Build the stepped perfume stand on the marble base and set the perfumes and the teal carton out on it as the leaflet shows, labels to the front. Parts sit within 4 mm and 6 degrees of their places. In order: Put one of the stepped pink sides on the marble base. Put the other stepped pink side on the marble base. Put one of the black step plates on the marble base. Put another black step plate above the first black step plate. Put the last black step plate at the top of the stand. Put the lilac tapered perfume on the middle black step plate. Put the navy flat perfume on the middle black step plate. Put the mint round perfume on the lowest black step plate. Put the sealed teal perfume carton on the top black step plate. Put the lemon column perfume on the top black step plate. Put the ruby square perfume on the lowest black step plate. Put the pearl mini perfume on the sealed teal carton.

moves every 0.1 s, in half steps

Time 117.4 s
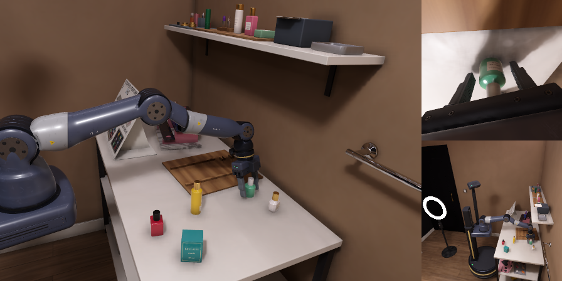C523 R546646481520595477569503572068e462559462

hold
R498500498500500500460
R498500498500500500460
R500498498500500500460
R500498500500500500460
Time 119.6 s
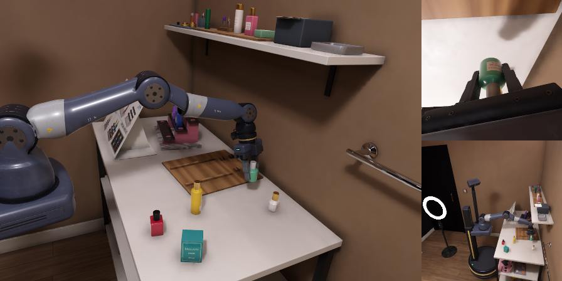C523 R547629481520595478570503572041e461546461

R498450500e498458500
R498458500e500462502
R498458498e500460502
R500460498e500462502
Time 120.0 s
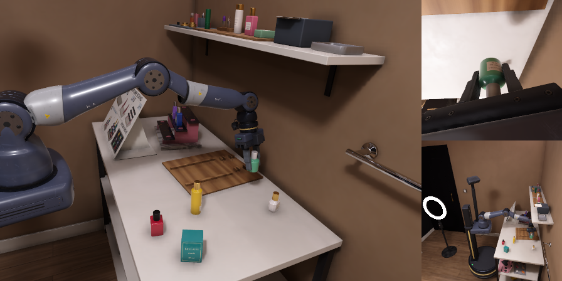C523 R547619481520595478570503572041e461537461

R500474498e502474502
hold
hold
hold
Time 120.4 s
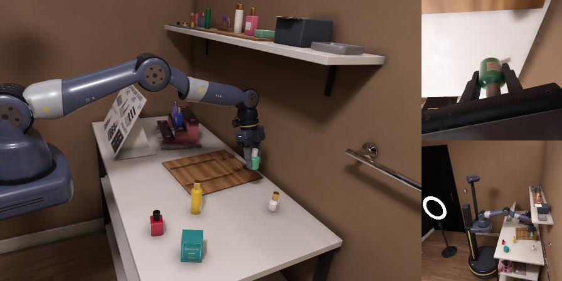C523 R547617481520595478570503572041e461534461

hold
hold
B501503500
B503514500
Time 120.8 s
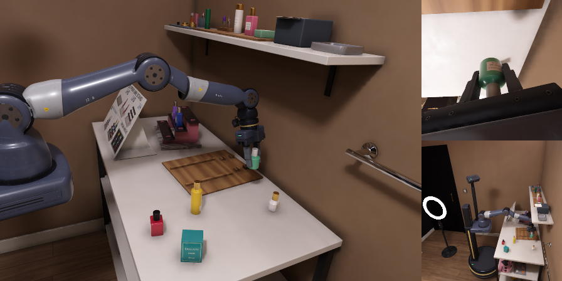C523 R546616482520596478570503572041e461534461

R496498501 B506530500
B509543500
B511549500
B510548499
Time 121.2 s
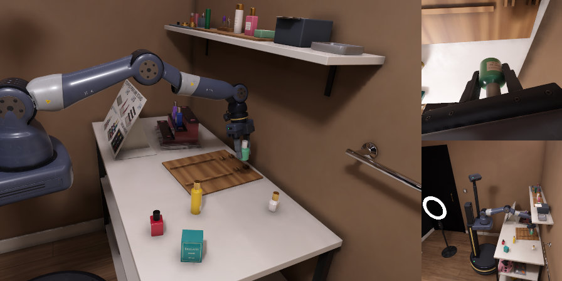C523 R538617499520595477569503572041e454533477

B509541499
B506528500
B503512500
R501498494
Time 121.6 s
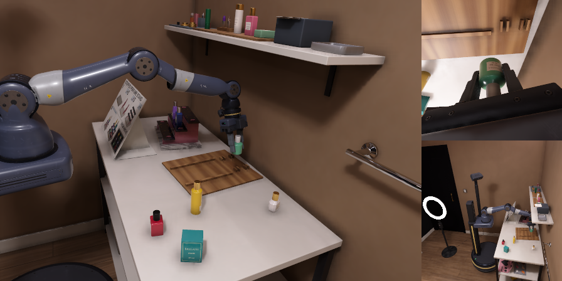C523 R534616508520595477570503572041e448533488

hold
hold
hold
hold
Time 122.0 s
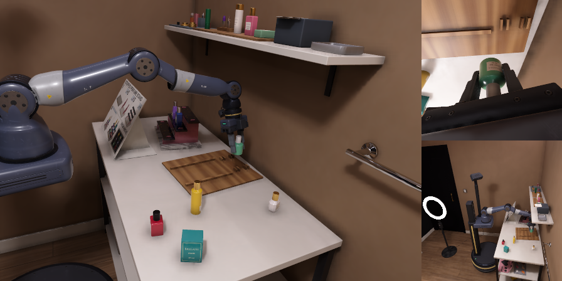C523 R534616508520595478570503572041e449533488

hold
R484494513500494500500
R467492530500484500500
R442490551500474500500
R420490565500466500500
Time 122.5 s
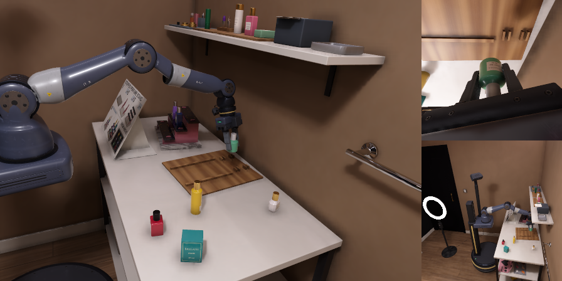C523 R528616514522595480561503579041e445525491

R404492578500460500500
R398494581500456500500
R396496581500456500500
R396496579502456502500
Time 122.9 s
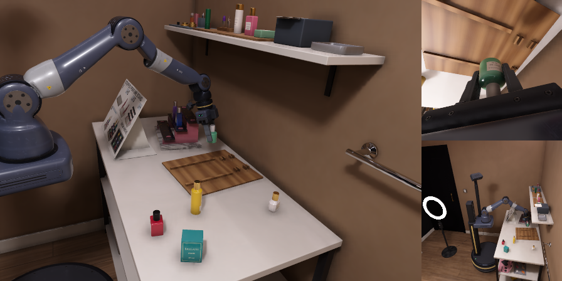C523 R510615529527595487537503593041e432510497

R394498579502454502500
R398498579500456502500
R399498583500456500500
R401500586500456500500
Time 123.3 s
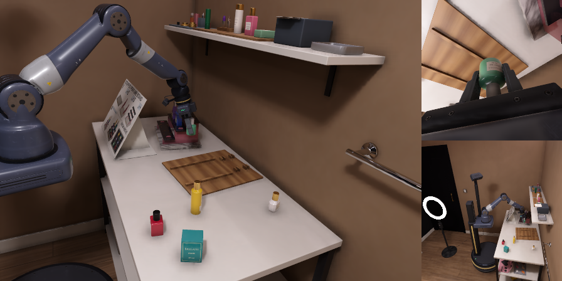C523 R485615549529596498500502600041e421502504

R404500590500456502500
R409502595500456502500
R416502600502456500500
R421504605502456500500
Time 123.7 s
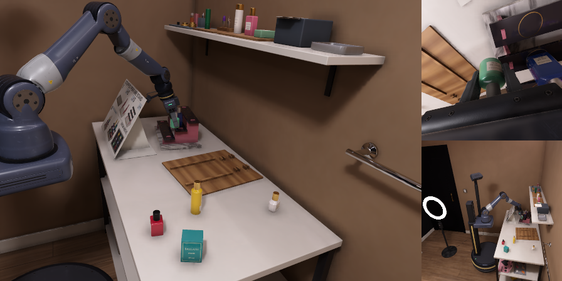C523 R465615570528596508467502594041e411502512

R430508610500456502500
R437510615500454502500
R445512613502456500500
R452512610502460500500
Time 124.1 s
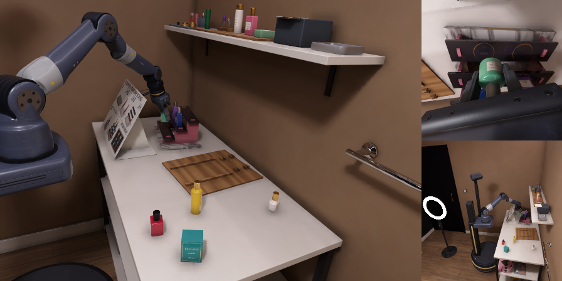C523 R451618594523596516438502578041e405511523

R463516590502470502500
R475522567502482502500
R489526541502492500500
R496528523
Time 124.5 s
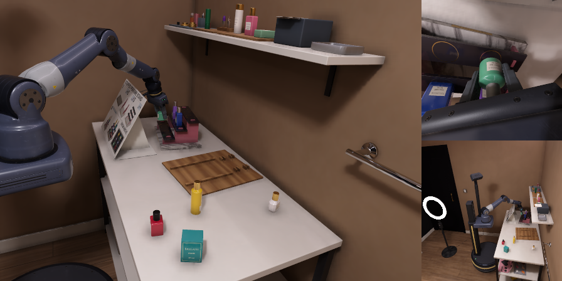C523 R445624610520596520426501568041e403524530

R501516508
R500504500
hold
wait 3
R502496498
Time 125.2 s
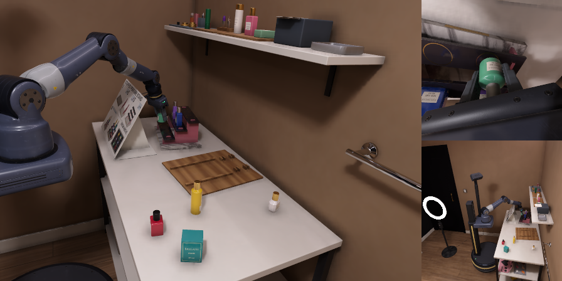C523 R445626611520596520426501568041e403527531

R501496496
hold
hold
hold
R502498498
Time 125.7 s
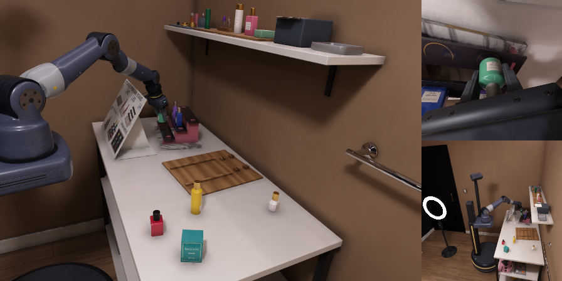C523 R445626611520596520426501568041e403527531

R504502499
R506506499
R506508497
R506508497
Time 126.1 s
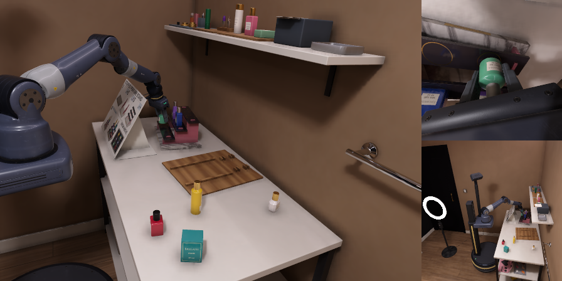C523 R446628611520596520426501568041e404529531

R506506499
R506506499
R506506499
R506508497500502500500
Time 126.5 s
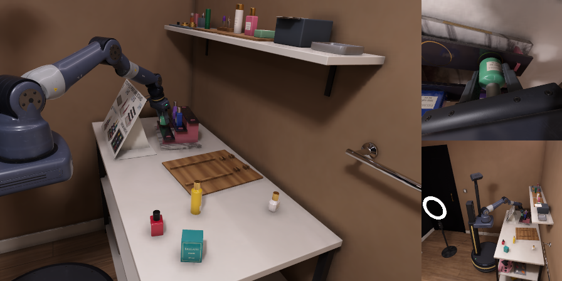C523 R447630612520596520427501568041e405531532

R504508497
R500506498
R500506498
R500504498
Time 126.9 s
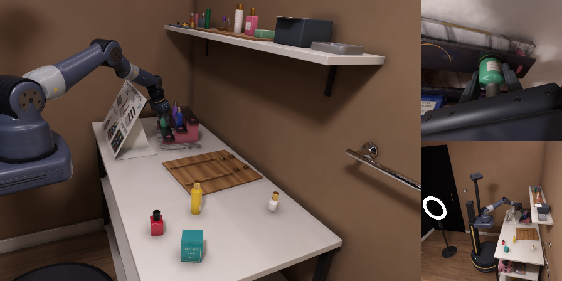C523 R448632611520596520427501568041e405533532

R500500498
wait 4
R500500498
R500504498
hold
R500496498
hold
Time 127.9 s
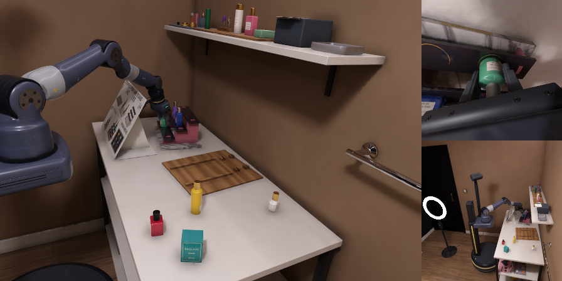C523 R448632612520596520427501568041e405533532

hold
R499498496
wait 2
R499498496500500500521
hold
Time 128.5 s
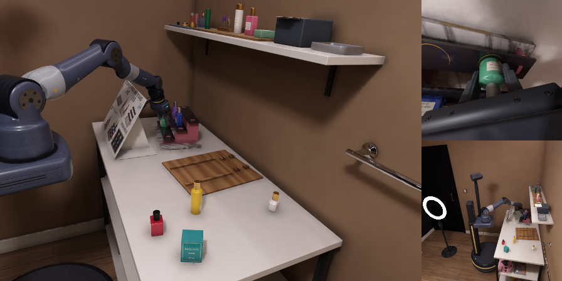C523 R448632612520596520427501568042e405533532

hold
hold
hold
hold
R497490496
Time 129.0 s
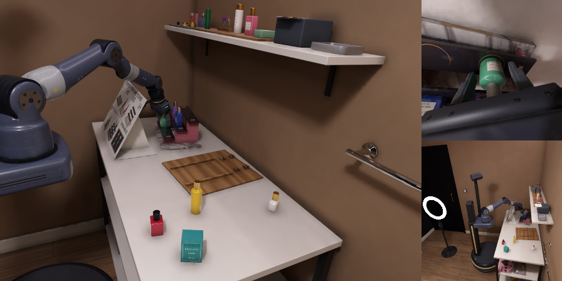C523 R448632611520596520427501568062e405533532

R493474493
R490456490
R487438484
R487438482
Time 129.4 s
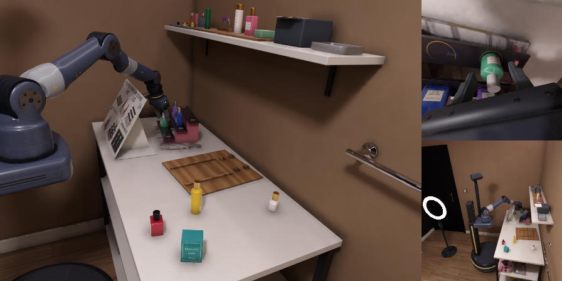C523 R446624610520596520427501568062e403525530

R489448486
R492468491
R497486494
R499496496
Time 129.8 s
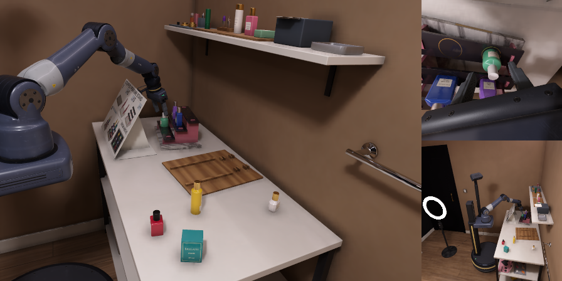C523 R444617608520596520427501568062e402518528

hold
hold
R503480491502512502518
R505458481505528503500
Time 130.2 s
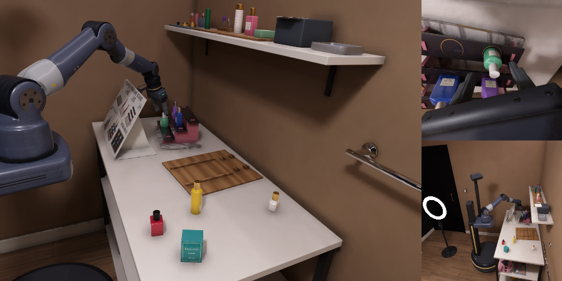C523 R445614607521596520431500573070e402517528

R508434466509548505500
R512422451511562504500
R517418436511570504500
R523426421511572506500
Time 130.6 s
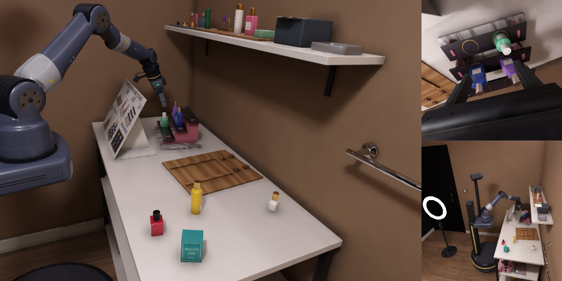C523 R448598596527595516472492596080e400504520

R527438408513576506500
R527452400515576504500
R529466396515576504500
R530478391515574504500
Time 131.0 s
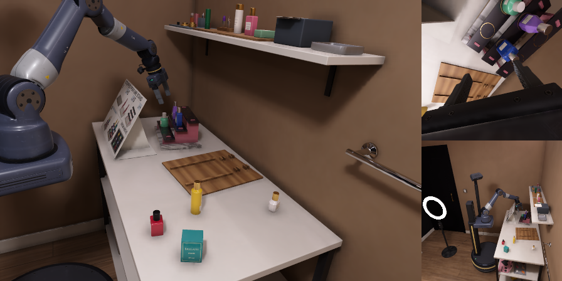C523 R454589575532594510528480594080e399490507

R532488391514574502500
R531494387514576500500
R531496387514576500500
R529498387514574500500
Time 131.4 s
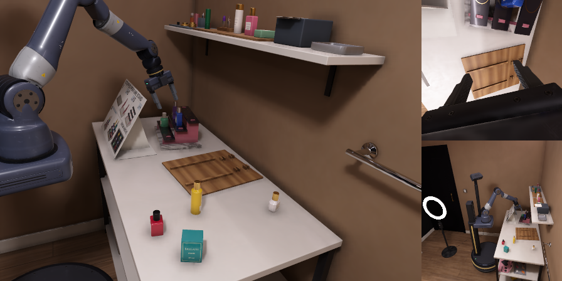C523 R461587552536593501573471562080e399482496

R529498389516574497500
R529498389515576495500
R529500387515576495500
R529500387515574495500
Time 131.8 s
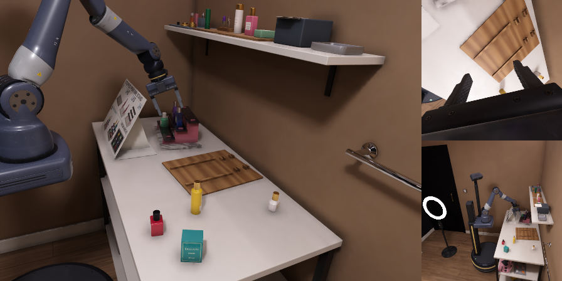C523 R468587528537592492593464509080e400478486

R529498389515574493500
R530498389515574491500
R528498390515574491500
R527500388516576489500
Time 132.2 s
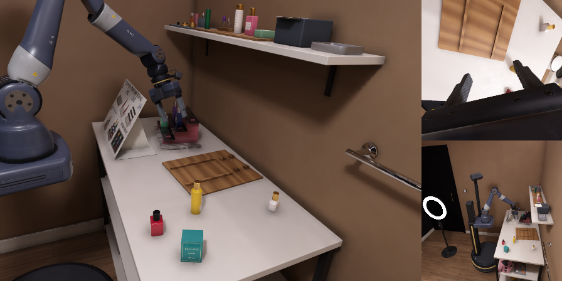C523 R473587507536592483583460462080e402475478

R528502390514574487500
R528506390514574487500
R528512390512574488500
R528516390512574486500
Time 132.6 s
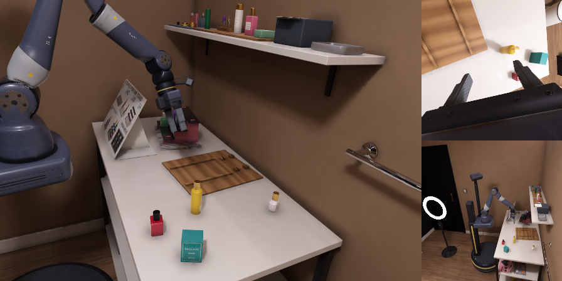C523 R480589480532591472539461417080e406475471

R526522392511574484500
R526528392511574484500
R527534396511574482500
R525536396509574482500
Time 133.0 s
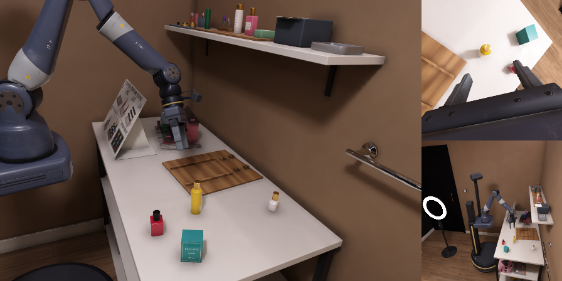C523 R486596457525590463483467407080e414478465

R523542399507574481500
R524546403507572481500
R522552405506572479500
R522554405504574479500
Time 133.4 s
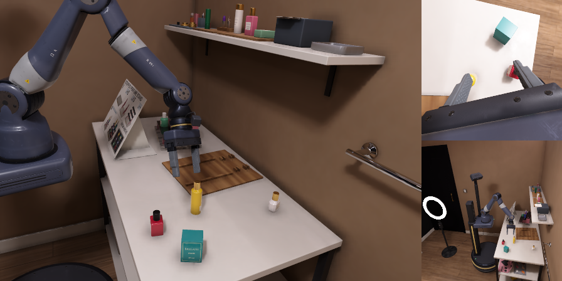C523 R491606436516588456433477430080e426486458

R520554407504572477500
R520556407502572477500
R519552411501568480500
R519548420501562480500
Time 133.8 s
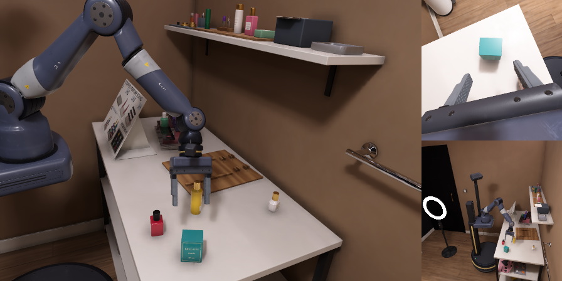C523 R495617419506587452406489468080e438498449

R514536441499548484500
R508522462498530490500
R503510483499514494500
R499502494
